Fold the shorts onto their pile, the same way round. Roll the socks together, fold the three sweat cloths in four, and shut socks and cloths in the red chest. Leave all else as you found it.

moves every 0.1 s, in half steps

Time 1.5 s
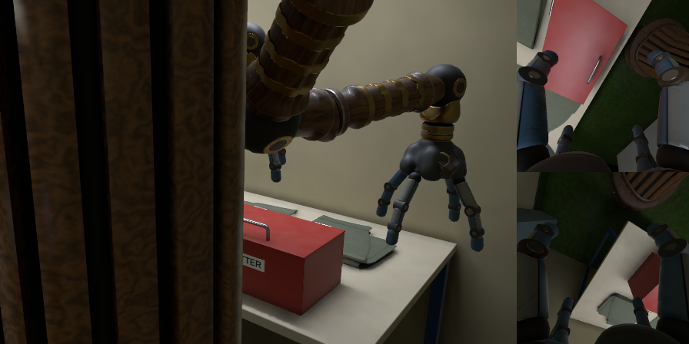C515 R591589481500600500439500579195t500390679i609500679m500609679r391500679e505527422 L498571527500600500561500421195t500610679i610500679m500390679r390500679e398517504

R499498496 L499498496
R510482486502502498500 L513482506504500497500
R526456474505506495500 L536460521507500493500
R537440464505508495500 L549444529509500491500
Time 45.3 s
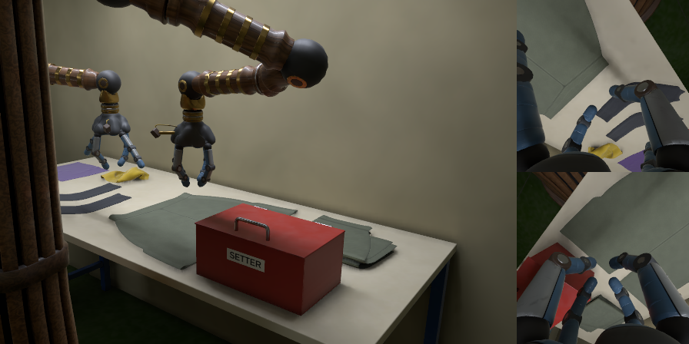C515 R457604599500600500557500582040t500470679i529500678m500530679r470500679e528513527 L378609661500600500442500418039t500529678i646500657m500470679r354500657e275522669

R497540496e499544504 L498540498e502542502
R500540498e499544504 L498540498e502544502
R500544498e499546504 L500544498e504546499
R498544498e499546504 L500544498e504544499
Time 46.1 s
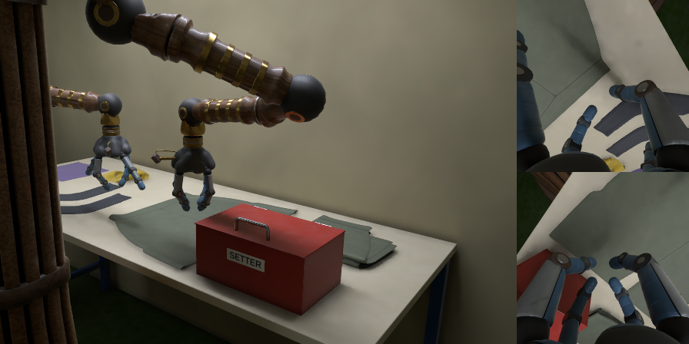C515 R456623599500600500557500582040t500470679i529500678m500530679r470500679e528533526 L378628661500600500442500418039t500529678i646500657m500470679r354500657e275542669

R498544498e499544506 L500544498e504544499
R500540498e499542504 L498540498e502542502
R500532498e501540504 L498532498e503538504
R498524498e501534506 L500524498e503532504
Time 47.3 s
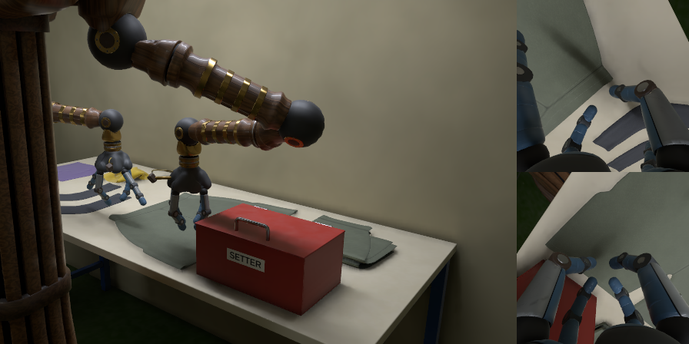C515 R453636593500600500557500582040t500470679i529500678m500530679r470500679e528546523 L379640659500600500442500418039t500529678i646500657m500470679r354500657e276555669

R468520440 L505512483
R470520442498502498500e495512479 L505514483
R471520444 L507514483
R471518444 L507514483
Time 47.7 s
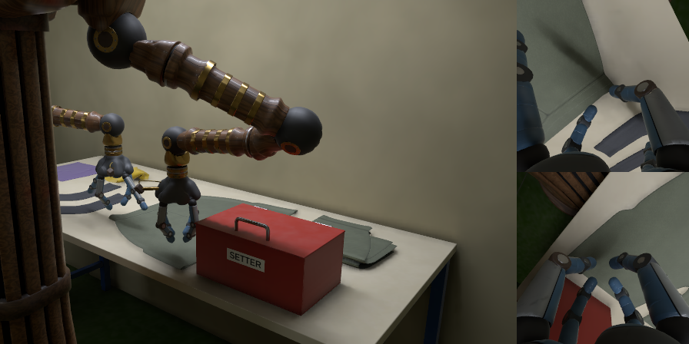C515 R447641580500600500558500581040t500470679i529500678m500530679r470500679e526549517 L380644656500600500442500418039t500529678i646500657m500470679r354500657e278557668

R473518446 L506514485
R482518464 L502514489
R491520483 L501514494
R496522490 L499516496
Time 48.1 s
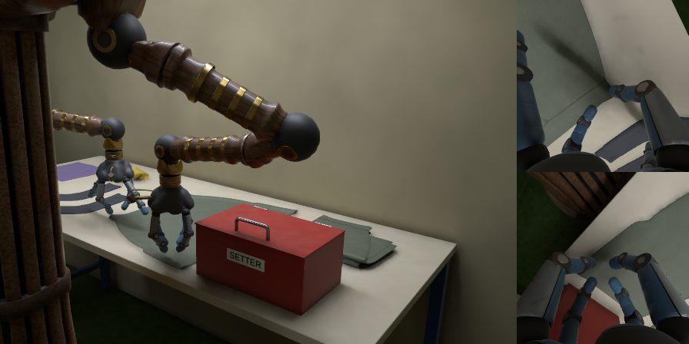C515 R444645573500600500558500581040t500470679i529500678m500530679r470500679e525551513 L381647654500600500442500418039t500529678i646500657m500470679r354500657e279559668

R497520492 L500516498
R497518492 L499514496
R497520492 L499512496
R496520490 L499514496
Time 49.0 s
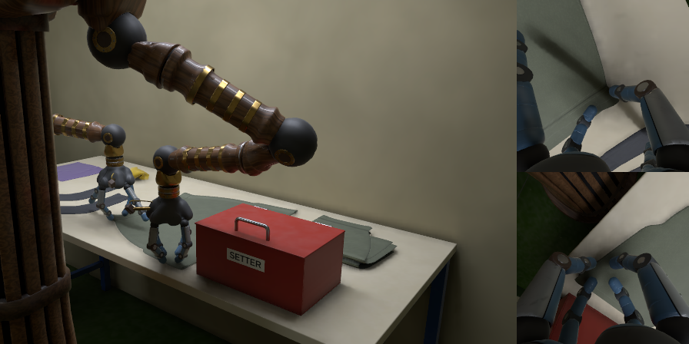C515 R443652571500600499558500581040t500470679i529500678m500530679r470500679e523554511 L382652653500600500442500418039t500529678i646500657m500470679r354500657e280562666

hold
R498504498 L498504498
R498508498 L498508498
L500506498
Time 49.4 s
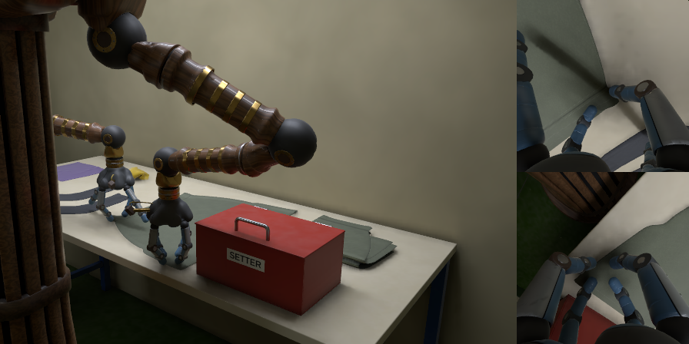C515 R443653571500600499558500581040t500470679i529500678m500530679r470500679e523555511 L381653653500600500442500418039t500529678i646500657m500470679r354500657e280562666

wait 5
R498500500
hold
hold
hold
R498502498 L498502498m500499501
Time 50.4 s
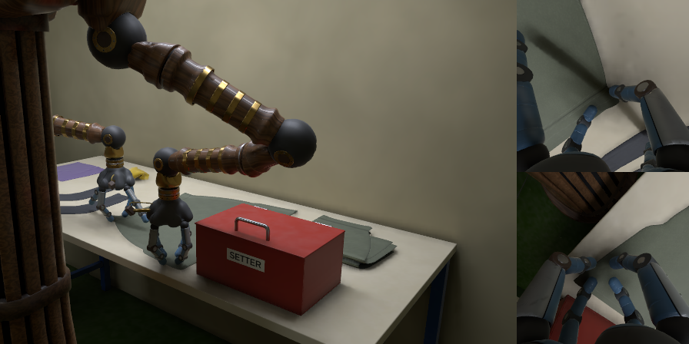C515 R443653571500600499558500581040t500470679i529500678m500530679r470500679e523555512 L382653653500600500442500418039t500529678i646500657m500470679r354500657e280563666

R498504498 L498504498
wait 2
Ri501500501 Lm501499501
R498502500t500504500i496500501m500496500r505500500 L500502500t500496500m500505500
R498502502
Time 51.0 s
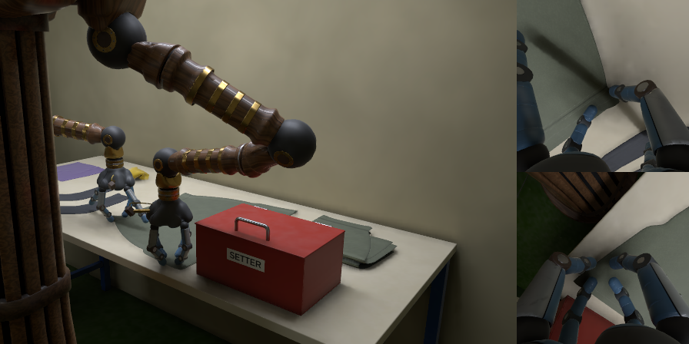C515 R443653571500600500558500581039t500471679i529500679m500529679r471500679e523555512 L382653653500600500442501418038t500529678i646500657m500471679r354500657e280563666

R501502504t500504500i496500500m500496500r505500500 L500502502t500496500m500505500
R501502504t500504500i495500500m500495500r505500500 L500502502t500496500m500505500
R501502504t500504500i495500500m500495500r505500500 L500502502t500496500m500504500
R499502504t500504500r505500500 L500502502t500495500m500504500
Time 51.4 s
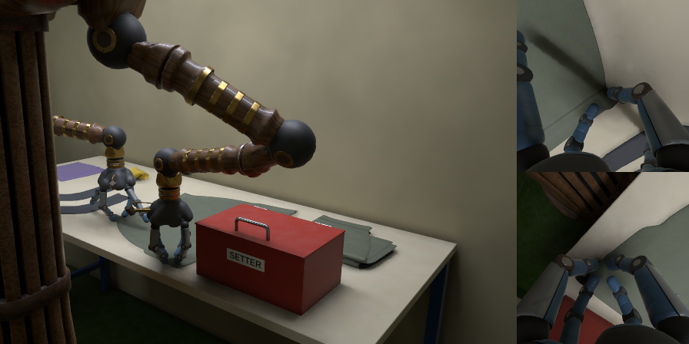C515 R443653573500600500558500581028t500476679i523499679m500524679r477500679e523555512 L382653654500600500442500418027t500524679i646500657m500477679r354500657e281563666

R498502502t500504500i495501500m500495500r505500500 L500502502t500495500m500505500
R500502502t500504500i495501500m500495500r505500500 L500502502t500495500
R501502504t500504500i495501500m501495500r505500500 L500502502t500495500m500504500
R501504504t500505500i494501500m501495500r506500500 L500502502t500495500m500505500
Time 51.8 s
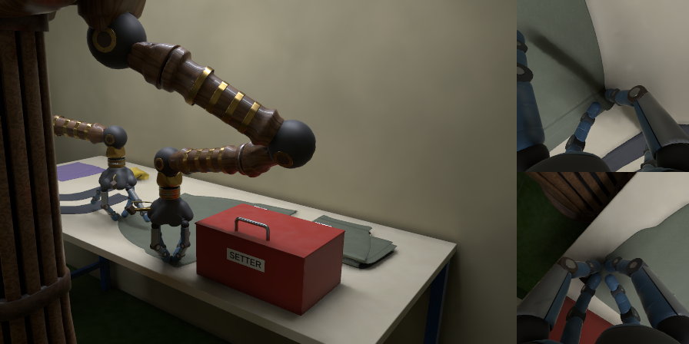C515 R443653574500600500558500581019t500481679i518499679m499519679r483500679e522556513 L383653655500600500442500418017t500519679i646500657m500481679r354500657e281563666

R501504504t500505500i494501500m501494500r506500500 L500502502t500494499
R501504504t500505500i494501500m501494500r506500500 L500502502t500494499m500505500
R501504504t500505500i496501499m501494499r507501499 L500504502t500494499m500505500
R501504504t500506500i499501499m501493499r502501499 L500504502t500495500m500505500
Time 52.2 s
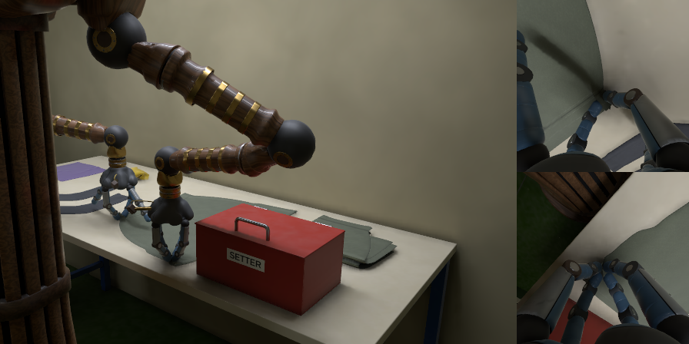C515 R443653575500600500558500581011t500485680i515499680m499516680r486499681e522556514 L383653656500600500442500418008t500513679i646500657m500486679r354500657e282563666

R501506504t500507498m501497498 L500502502t500494500m500499500
Rt500507496i489501495m500490495r511502494 Lt500494497i499500501m500506497r501500501
Rt500515491i476501487m501479487r524502487 L498504500t500485491i494500505m500519489r506500505
Rt500521486i466500479m501468479r534502478 Lt500479486i493500506m500529482r507500506
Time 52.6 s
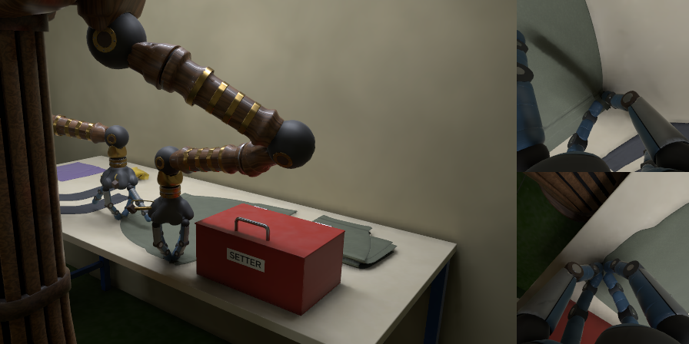C515 R443653576500600500558500581006t500487680i515501680m501513679r489498679e522556514 L384653656500600500442500418004t500511680i645500658m500488678r355500658e282563667

Rt500522485i465499477m499467478r533502477 Lt500478485i492500506m500531479r508500506
Li492500506r508500506
Rm497469478r532503477 Li492500506r508500506
Li492500505r508500505
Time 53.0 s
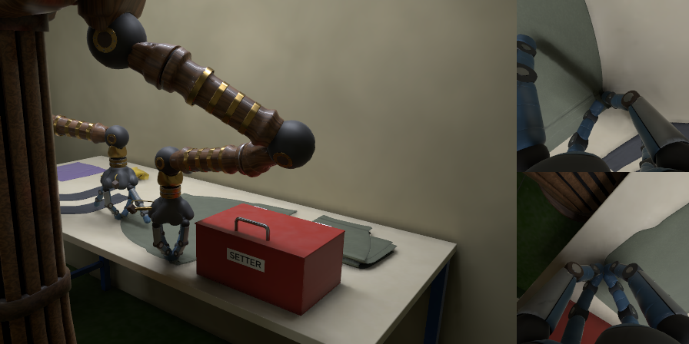C515 R443653576500600500558500581004t500488679i512503679m502512679r490497679e522556514 L384653656500600500442500418002t500511679i635500666m501490677r365500666e282563667

Li492500505r508500505
Li492500505r508500505
Li492500505r508500505
R500500498 L498500498i491500505r509500505
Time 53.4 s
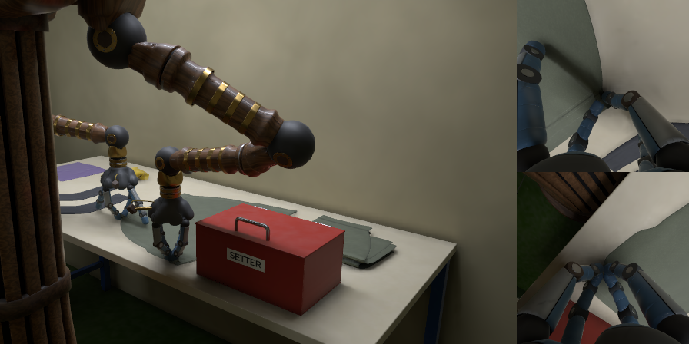C515 R443653576500600500558500581004t500488679i512503679m502512679r490497679e522556514 L384653656500600500442500418002t500511679i626500672m501490677r374500672e282563667

R500492498 L498496498i491500504r509500504e505492507
R500484498 L498490498i493500504r507500504e503490508
R500476498 L498486500i495500502r505500502
R500470500 L498482500t500477485
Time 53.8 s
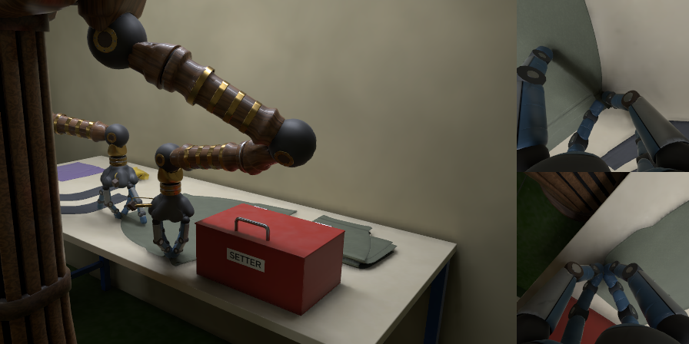C515 R444650576500600499558500581004t500488679i512503679m502512679r490497679e523555514 L384652656500600500442500418001t500512680i617500676m501490677r383500676e282561668

R500466502 L498480502
R503464504e512482510 L500478502
R503460506 L503474504
R508454509 L503472506
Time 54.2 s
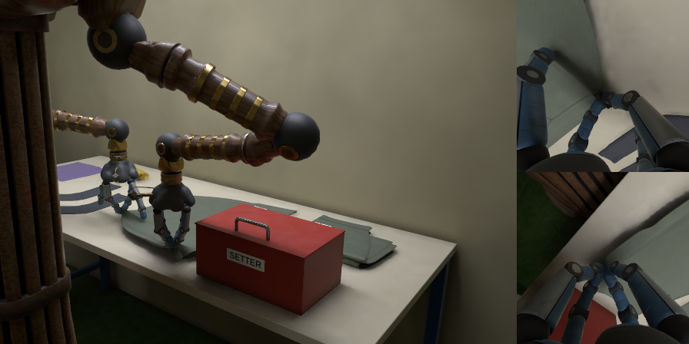C515 R444642577500600500558500581005t500488679i512503679m502512679r490497679e525551515 L384647657500600500442500418001t500511680i615500677m501490677r385500677e282560669

R508450511 L503470508
R511448517 L506468509
R513446520 L508466511
R518446523 L510466515
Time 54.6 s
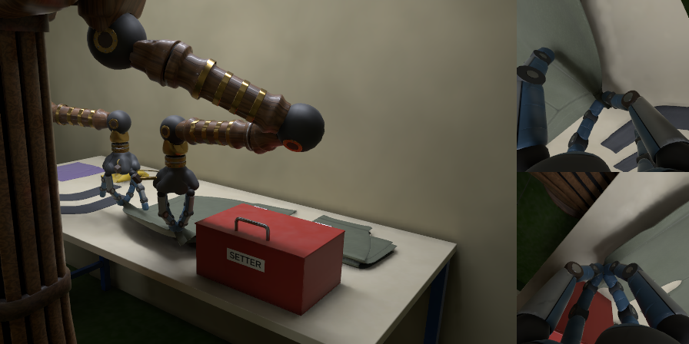C515 R447630581500600500558500581005t500488679i512503679m502512679r490497679e528546517 L386640659500600500442500418001t500511680i615500677m501490677r385500677e283557671

R519444527 L511466517
R516458524 L508474513e512482514
R506482511 L503486506
R500496500
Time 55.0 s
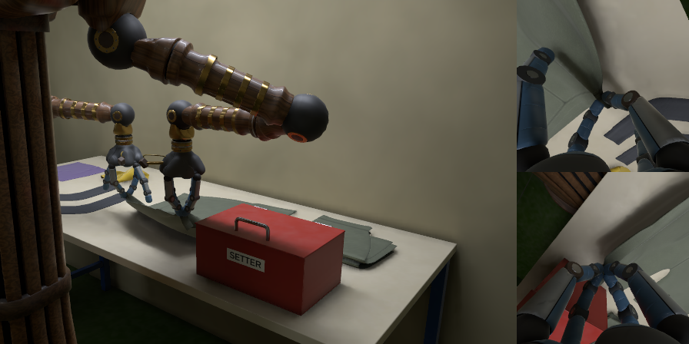C515 R451622585500600499558500581005t500488679i512503679m502512679r490497679e530542519 L388635662500600500442500418001t500511680i615500677m501490677r385500677e285554673

hold
L498500498
hold
hold
L498500500
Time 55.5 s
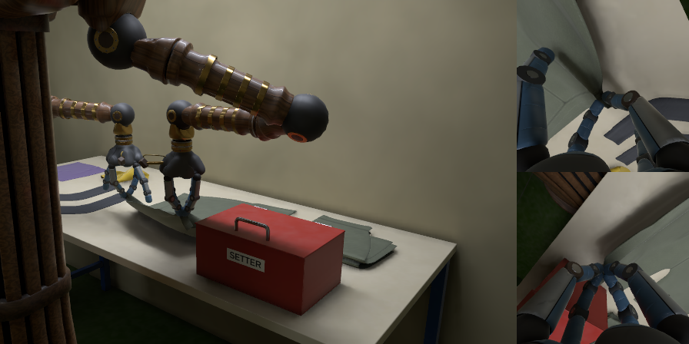C515 R451622585500600499558500581005t500488679i512503679m502512679r490497679e530542519 L388635662500600500442500418001t500511680i615500677m501490677r385500677e285554673

hold
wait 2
R508480513e508482511 L503488508
R519462527 L511476517
R524458535 L513474520
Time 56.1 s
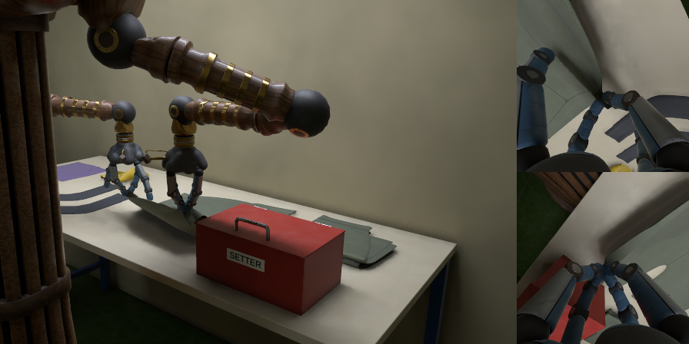C515 R453618588500600500558500581005t500488679i512503679m502512679r490497679e531538521 L389632664500600500442500418001t500511680i615500677m501490677r385500677e286553674

R524460535 L514476522
R526460536 L514474522
R528462538 L516474522
R529464540 L516478522
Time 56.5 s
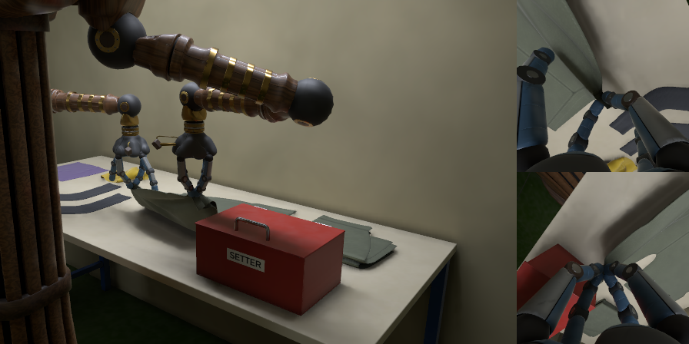C515 R459609597500600499558500581005t500488679i512503679m502512679r490497679e533533524 L393627669500600500442500418001t500511680i615500677m501490677r385500677e289550676

R529468542e508472523 L516480526
R531470544e508472523 L519480527
R532472546e507474521 L519480527
R532474546 L519482527
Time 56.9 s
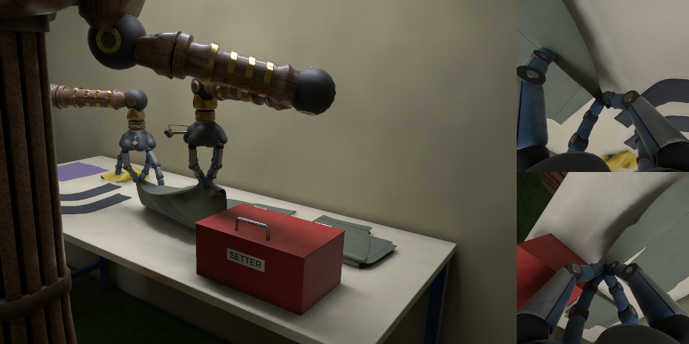C515 R466603607500600499558501581005t500488679i512503679m502512679r490497679e534527529 L397623675500600500442500418001t500511680i615500677m501490677r385500677e293547679

R532476548 L519484527
R534478549 L519486527
R536480549 L519486529e526484512
R536484549 L521490529e526484512
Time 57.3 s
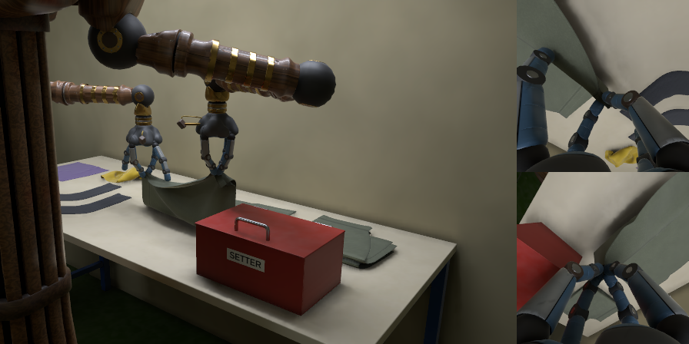C515 R474598618500600499558501581005t500488679i512503679m502512679r490497679e535523534 L402620682500600500442500418001t500511680i615500677m501490677r385500677e298545681

R535486551 L521490531
R535488551 L521492531
R537490551e499486531 L521494531
R537494551 L519496531
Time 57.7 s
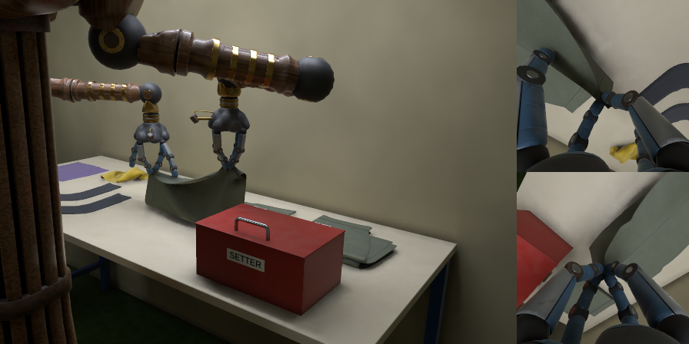C515 R483596630500600499558501581005t500488679i512503679m502512679r490497679e534521540 L407619689500600500442499418001t500511680i615500677m501490677r385500677e303543683

R537496553 L519496529
R537500551 L519498529
R535502551 L521500531
R535506551e494498535 L521500531e531490505
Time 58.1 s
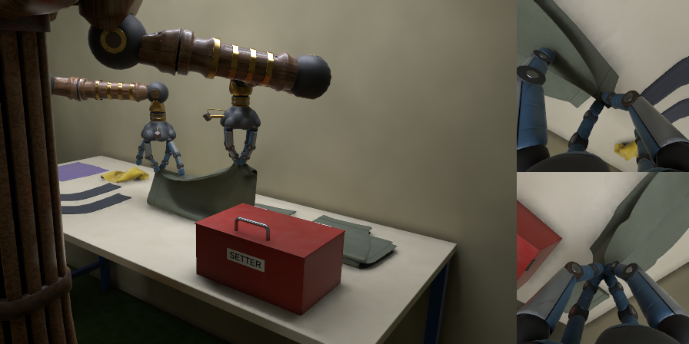C515 R491596642500600499558501581005t500488679i512503679m502512679r490497679e533520547 L412619696500600499442499418001t500511680i615500677m501490677r385500677e308542683

R535508551e492496538 L521502529e531490505
R534510549e492502538 L519506529e533496503
R534512547e490506538 L519508529e533500501
R534514547e488508538 L519508527e533500501
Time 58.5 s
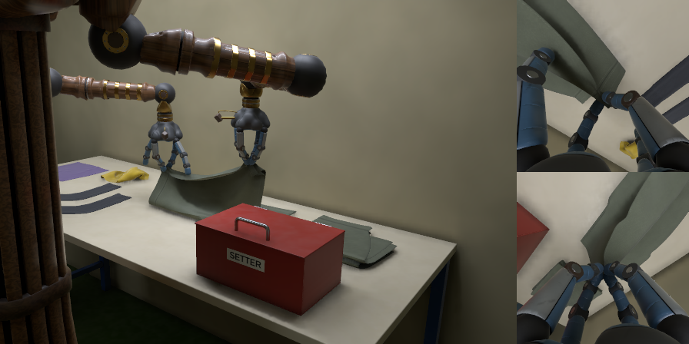C515 R499599653500600499558501581005t500488679i512503679m502512679r490497679e531520555 L417620703500600499442499418001t500511680i615500677m501490677r385500677e315540684

R532518548e486510541 L519508527
R530520546e485510543 L518510525
R531522544e484512539 L516512526
R529524542e482514541 L516514526
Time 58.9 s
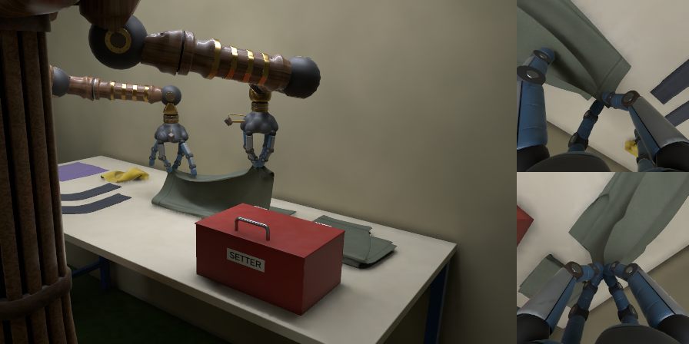C515 R507604664500600499558501581005t500488679i512503679m502512679r490497679e529522563 L422623709500600499442499418001t500511680i615500677m501490677r385500677e321540684

R529526542e480516542 L516516524
R529530540e480514540 L516516522
R526532538e478516540 L514516522
R524534535e478516538 L514518522
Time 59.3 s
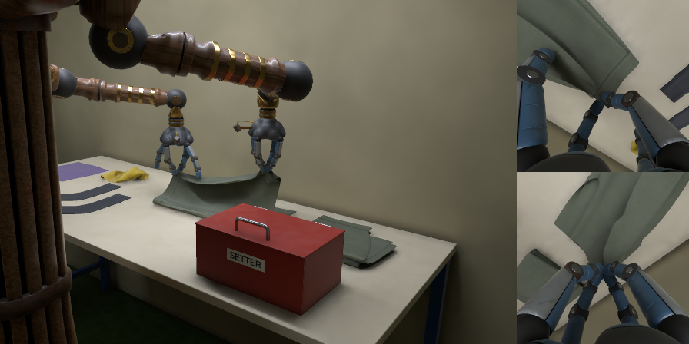C515 R514611673500600499558501581005t500488679i512503679m502512679r490497679e525525570 L426627715500600499442499418001t500511680i615500677m501490677r385500677e327541684

R522534533 L513520520
R521536531 L511522518
R519536527 L510520515
R508522515 L503512508
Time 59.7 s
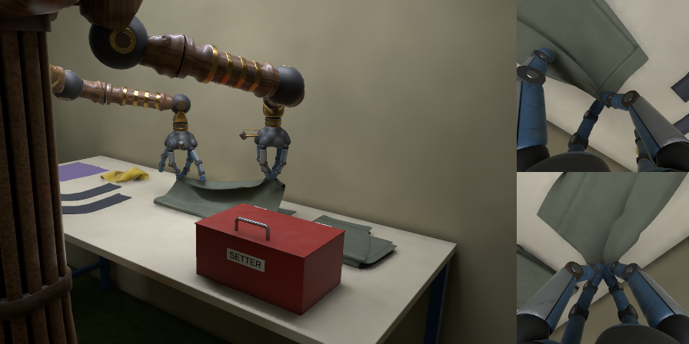C515 R519620680500600499558501581005t500488679i512503679m502512679r490497679e520529578 L429632719500600499442499418001t500511680i615500677m501490677r385500677e332542682

hold
hold
L498496498
hold
